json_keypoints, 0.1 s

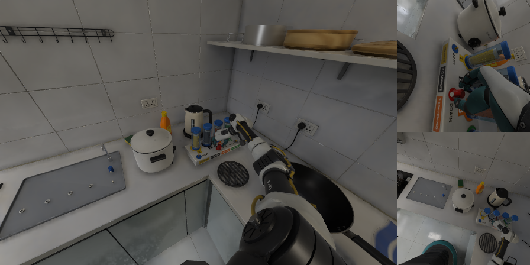R 449 -654 885, 24 -23 -94, 69 72 0, 25, tips 20 28 124, 24 68 126, 7 69 125, -10 40 66, -21 39 60. Base. Head -45 34. Camera 71 -70 1465, 57 -58 -58, -71 -71 2
{"arm": {"points": [420.5, -626.4, 998.2, 433.6, -670.5, 885.1, 464.9, -638.0, 885.0], "thumb": [19.8, 28.2, 124.3], "index": [23.7, 68.2, 125.5], "middle": [6.7, 68.5, 125.1], "ring": [-9.7, 40.4, 65.9], "little": [-21.5, 39.0, 59.6]}, "base": [0.0, 0.0, 0.000], "head": [-0.787, 0.591]}

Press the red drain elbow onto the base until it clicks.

{"arm": {"points": [420.1, -626.2, 994.6, 432.8, -670.7, 881.3, 465.4, -636.6, 881.4], "thumb": [16.2, 25.6, 124.3], "index": [23.7, 68.4, 124.7], "middle": [6.7, 68.4, 125.1], "ring": [-9.8, 39.7, 66.2], "little": [-21.3, 39.0, 60.0]}, "base": [0.2, -0.2, 0.000], "head": [-0.786, 0.592]}
